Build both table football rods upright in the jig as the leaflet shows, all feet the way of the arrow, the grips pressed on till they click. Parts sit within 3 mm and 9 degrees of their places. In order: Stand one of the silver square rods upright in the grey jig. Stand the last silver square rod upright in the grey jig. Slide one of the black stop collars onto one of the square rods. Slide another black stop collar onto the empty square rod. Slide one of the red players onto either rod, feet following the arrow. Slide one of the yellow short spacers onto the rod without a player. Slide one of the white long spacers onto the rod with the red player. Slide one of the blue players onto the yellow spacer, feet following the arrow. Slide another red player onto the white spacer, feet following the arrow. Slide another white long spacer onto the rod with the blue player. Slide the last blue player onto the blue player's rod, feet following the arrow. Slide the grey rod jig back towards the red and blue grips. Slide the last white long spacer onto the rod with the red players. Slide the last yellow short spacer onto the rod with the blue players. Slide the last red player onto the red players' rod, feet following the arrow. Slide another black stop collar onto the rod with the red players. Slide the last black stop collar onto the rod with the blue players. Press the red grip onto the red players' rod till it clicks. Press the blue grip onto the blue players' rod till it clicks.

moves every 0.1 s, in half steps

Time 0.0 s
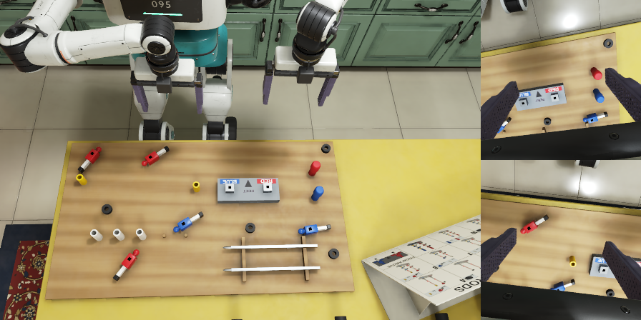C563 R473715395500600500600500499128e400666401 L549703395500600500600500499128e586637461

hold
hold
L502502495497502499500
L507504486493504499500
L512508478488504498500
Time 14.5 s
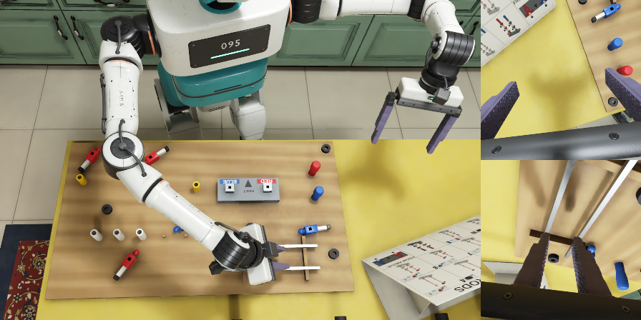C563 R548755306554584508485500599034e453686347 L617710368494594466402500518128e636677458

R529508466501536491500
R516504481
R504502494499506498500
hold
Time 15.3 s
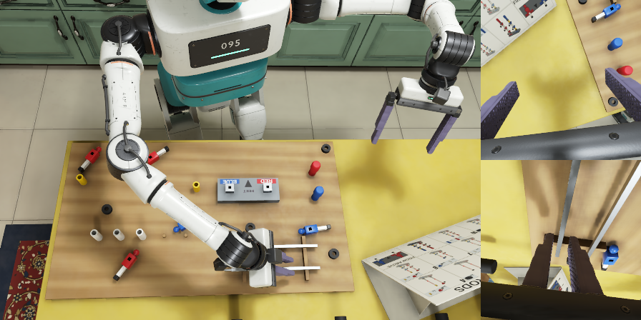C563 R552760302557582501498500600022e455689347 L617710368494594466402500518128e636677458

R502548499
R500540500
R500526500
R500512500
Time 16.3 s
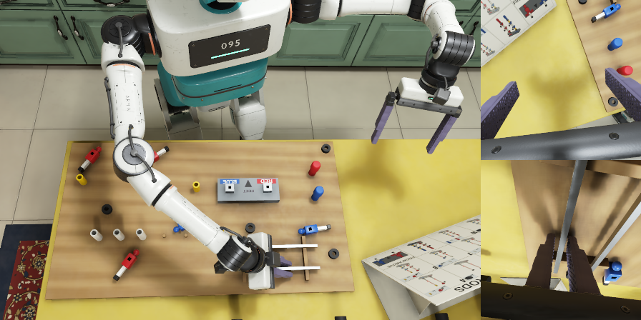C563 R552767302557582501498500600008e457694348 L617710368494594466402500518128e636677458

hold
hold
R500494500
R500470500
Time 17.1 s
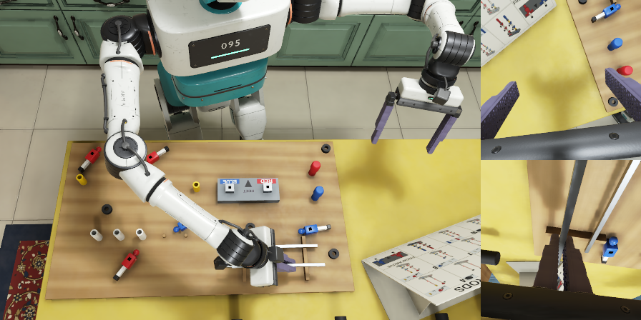C563 R552753302557582501498501600008e454686347 L617710368494594466402500518128e636677458

R501486502
hold
hold
R474496495500496504500 L491506495502504499460
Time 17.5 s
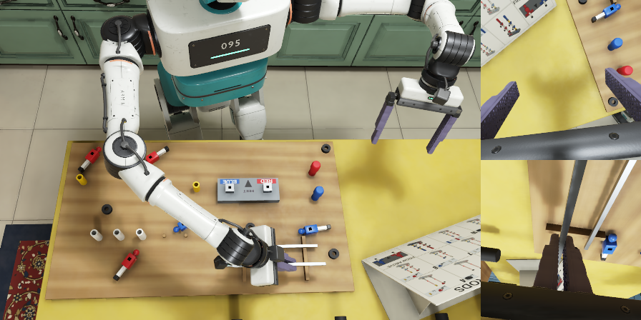C563 R551752302557582501497500600008e454685347 L617710368494594466402500518128e636677458

R444494491499492509500 L479512487504510498460
R416488485499486513500 L470520480508516499460
R399486485501482517500 L461524475510522498460
R391484482499478520500 L455530469509526496460
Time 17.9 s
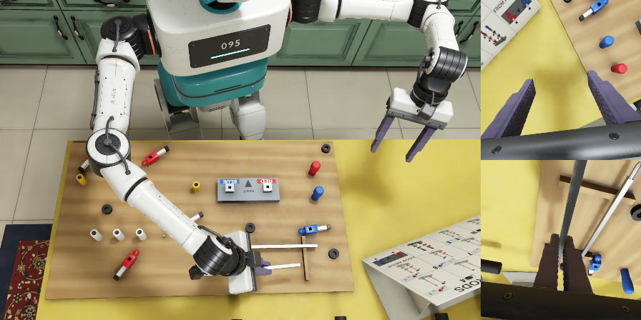C563 R532750299548588506486500599008e447682346 L610714363491596473405500532067e635677450

R389482483496472521500 L450534467511528495460
R387480484493466525500 L447536466511528495477
R388478486492460527500 L446534464511528495500
R395476491491452530500 L448534463510528494500
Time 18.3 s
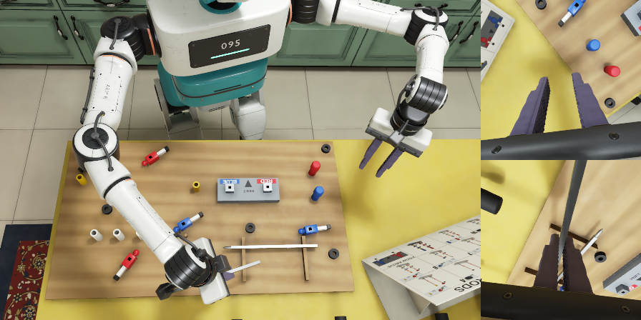C563 R508745296529595512460501592008e442678347 L598722356490598484414499551034e631677436

R403474495486446529500 L451534464510528492500
R416474502482444529500 L451534464510530492500
R433474510480442525500 L449534465510530492500
R450476514479440522500 L449534465510528492500
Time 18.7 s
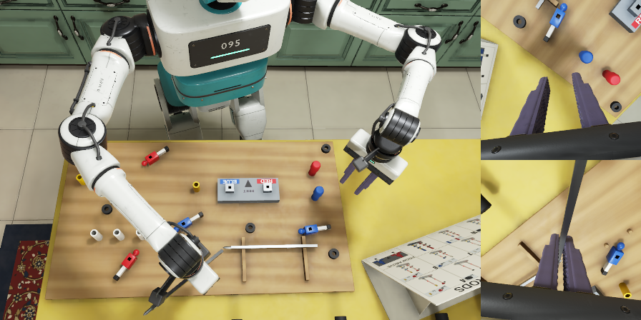C563 R491740297505600505425500566008e437671348 L587730348494600494428499569034e624678420

R462478518477442518500 L450532462507528491500
R472480522476442514500 L450534462507528491500
R480480525477442512500 L452534462507528491500
R489480531475442508500 L452534462506528489500
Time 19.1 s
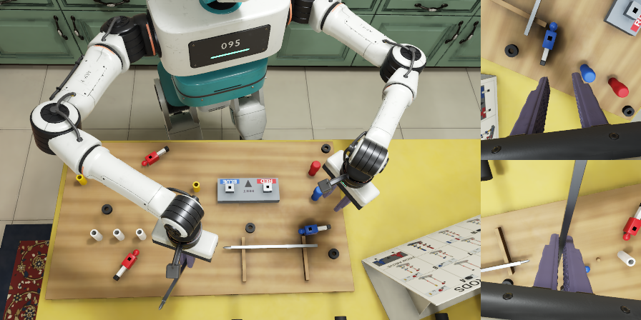C563 R486735302496599486404500527008e426664351 L576737339500600502444499583034e612679406

R497482534474440506500e445478523 L452532462504530490500
R504484537475440502500 L452532462504530488500
R510484541476442499500 L452534462504528488500
R514486544477442497500 L452534462504528488500
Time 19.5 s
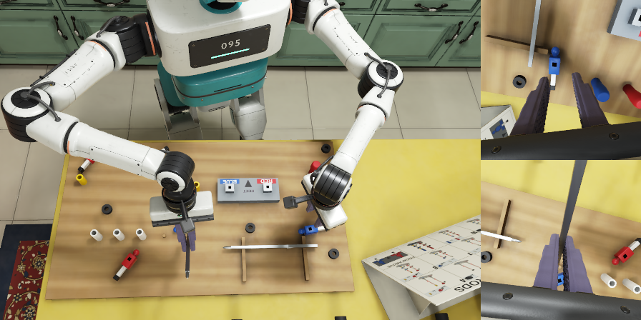C563 R487732310506594466402500481008e413662356 L565745331510599505464499593034e597681395

R520486548476440495500 L451532460502530488500
R526488552476440490500 L453532459502530488500
R530490557479440487500 L454532461501528487500
R533492560481440484500e440524538 L457528464499526487500
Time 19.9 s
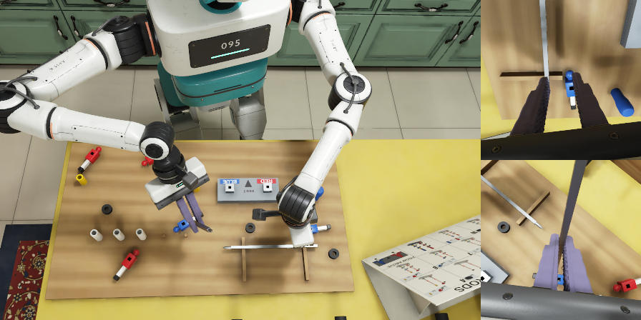C563 R493730322531585458420499440008e400666363 L555752323520598504486499599034e579683387

R537492565482442482500 L462526466500522489500
R542494569485442480500 L471520473500516494500
R543498573487440479500 L479514481498512494500
R547502578488440477500 L489506489498508496500
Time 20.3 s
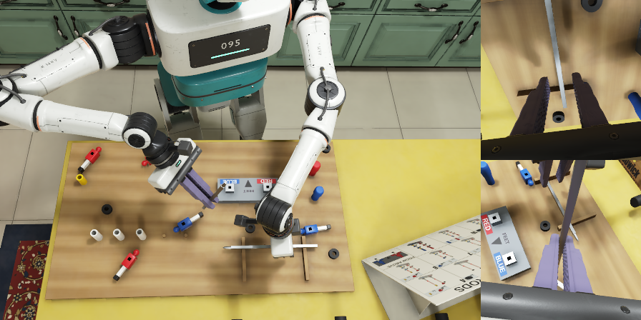C563 R502729338560574469455499411008e389672371 L549756317526597501497500600034e564685385

R550506583492440475500 L497502497
R548514584495442476500
R545520577497448477500
R535526559499462481500e505514491
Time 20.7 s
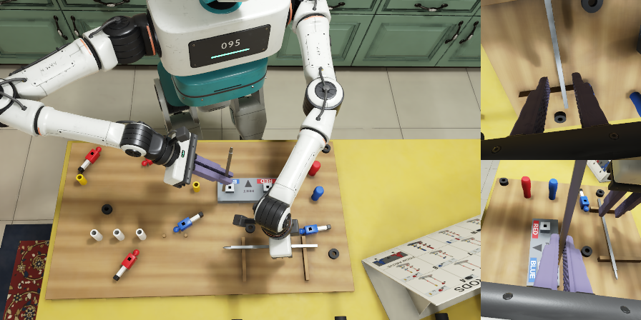C563 R512732355579561495494500400008e385679374 L549756317526597501498500600034e563685385

R525530539501474487500
R513530521
R503530507500496500500
R499526503500498500500
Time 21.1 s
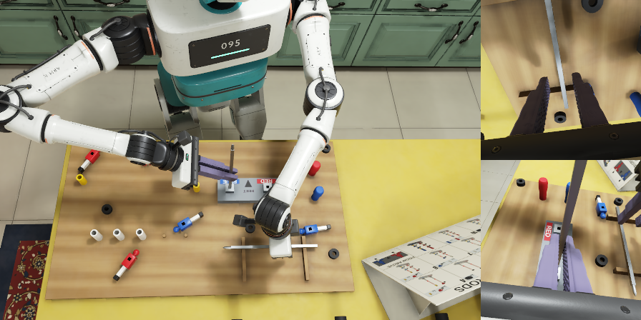C563 R514738359582557502502500400008e387681371 L549756317526597501498500600034e564686385

R498520501
R500512500
hold
hold
hold
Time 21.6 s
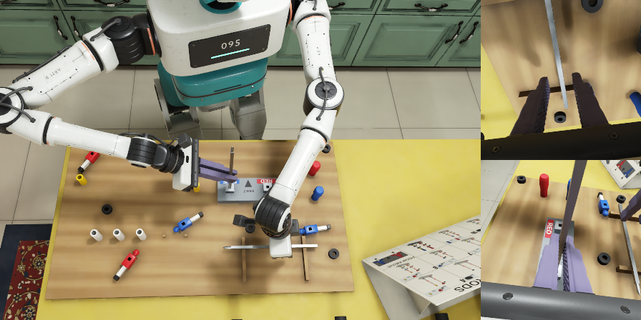C563 R514741359582557502503500400008e388682371 L549756317526597501498500600034e564685385

R500510500 L500518500500500500488
R500518500 L500534500
R500524500 L500546500
R500522500 L501548497
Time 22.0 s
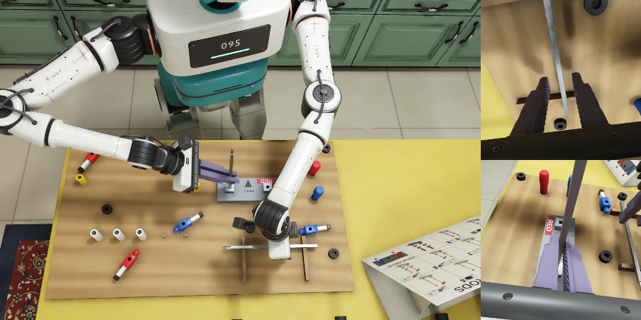C563 R514744359582557502503500400008e388683370 L549762317526597501498500600034e563689385

R500518500 L500540500
R500512500 L497524499
R500506500 L500512500
hold
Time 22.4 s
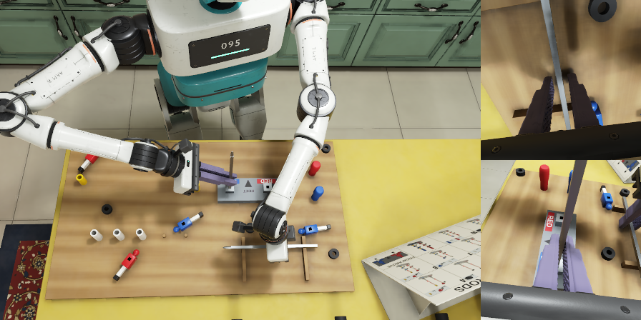C563 R514747359582557502503500400008e389684370 L549768317526597501498500600022e561692385

L502500499
R500500500500500500517 L499498498500500500478
hold
L500500500
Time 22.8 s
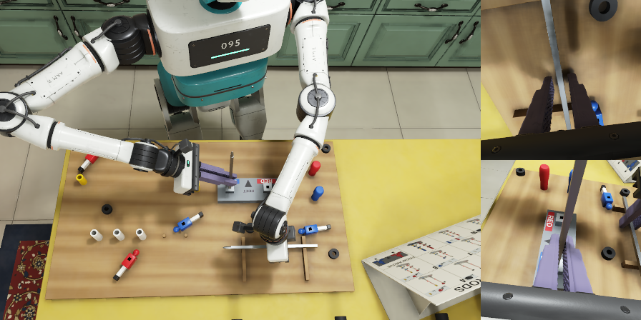C563 R514747359582557502503500400008e389684370 L549768317526597501498500600019e561692385

hold
hold
hold
hold
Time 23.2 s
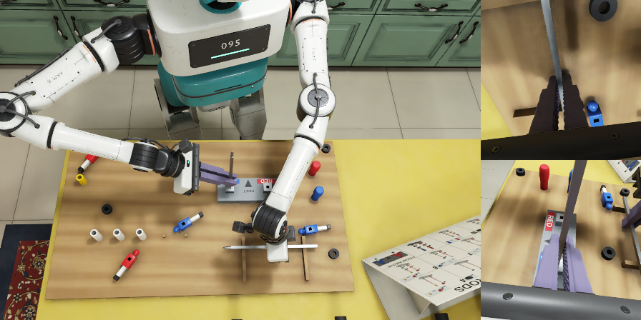C563 R514747359582557502503500400009e389684370 L549768317526597501498500600007e561692385

hold
R497498499 L500496500
R478484498 L500472500
R459470500 L500444500
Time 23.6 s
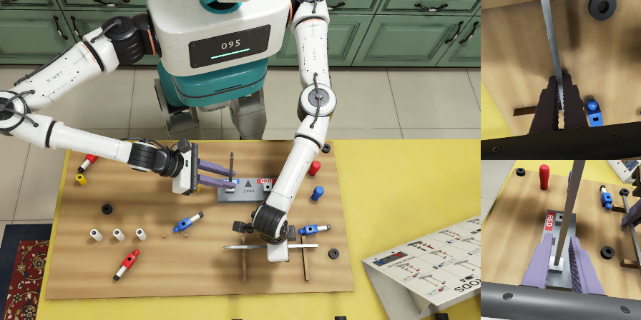C563 R514747359582557502503500400025e387684372 L549767317526597501498499600007e561691385

R451464501 L499430503
R452466500 L498434501
R471480499 L500460500
R492494501 L500486500
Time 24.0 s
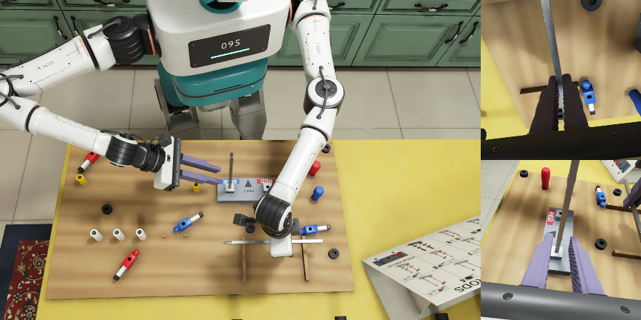C563 R503739359582557502502500400025e379684382 L549753317526597501498500600007e564684385

hold
L500500500
hold
R496502500500500500530 L499498503499500503500
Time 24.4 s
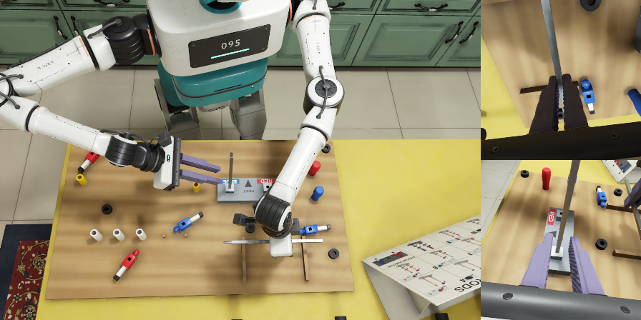C563 R503739359582557502503500400025e379684382 L549753317526597501498500600007e563684385

R478504494499498503500 L495494513499500513500
R455506490500496506500 L489490526498500527500
R433510489499496509500 L484484541500500541500
R416514485499494509500 L476478553501500554500
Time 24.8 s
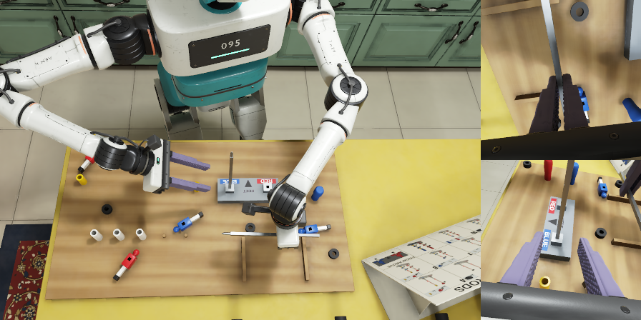C563 R494741357579561504505500400055e375684389 L547751323508600499498501600007e580684388

R407514484500492511500 L474472558500500563500
R404516483500492511500 L475470560501500565500
R405516481498492512500 L475468560501500565500
R405516481498490512500 L474466558501500565500
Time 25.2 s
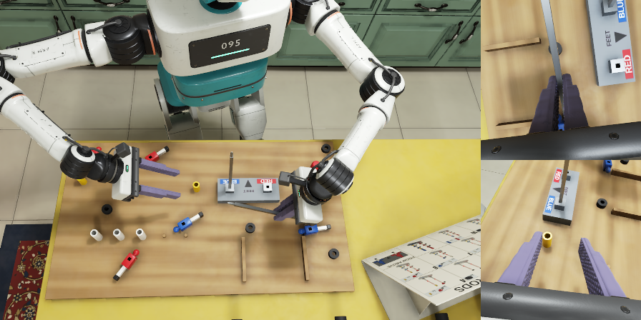C563 R473744353575566507510499401055e370685400 L542745335463593498498501600007e605692400

R405516481499490513500e493506529 L478464557501500565500
R405516481499492513500e494510522 L481464558499500565500e561560579
R404516481498492512500 L481464560499502565500
R404514481498492512500 L485464558499502565500
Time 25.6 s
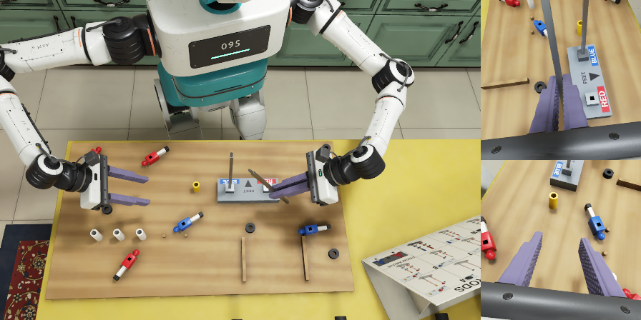C563 R452747349568572511517499401055e369686406 L537737348424565498497501600007e619705417

R402518482500492511500 L487472553499500561500
R406520482498492512500 L491480547501500554500
R416522485498494512500 L494496537499500539500
R428526488499496509488 L497512523499500524500
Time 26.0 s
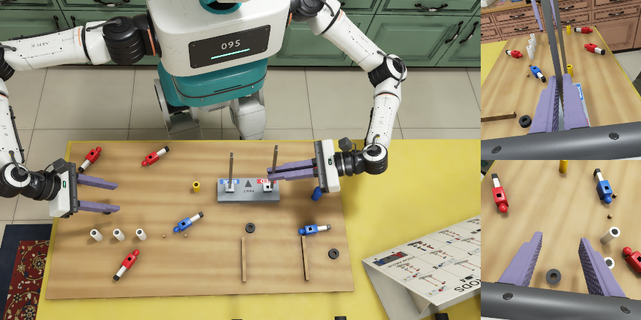C563 R432750346562577514522500402055e369686407 L535733358405531497497500600007e622718432

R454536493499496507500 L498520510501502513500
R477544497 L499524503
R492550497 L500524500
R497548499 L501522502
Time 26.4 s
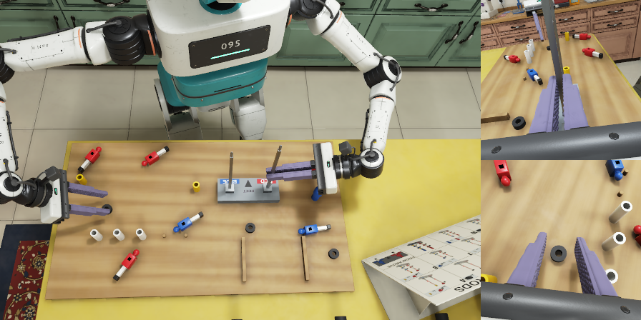C563 R426759345560579515524500403043e369685405 L535738360403525498498500600007e620721433

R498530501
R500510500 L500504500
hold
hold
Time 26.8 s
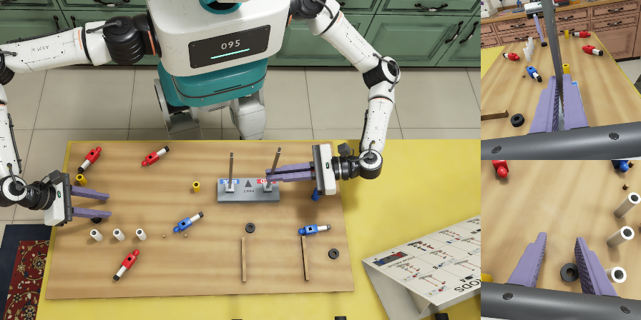C563 R426763345560579514524500403043e369685404 L535739360403526498498500600007e620722433

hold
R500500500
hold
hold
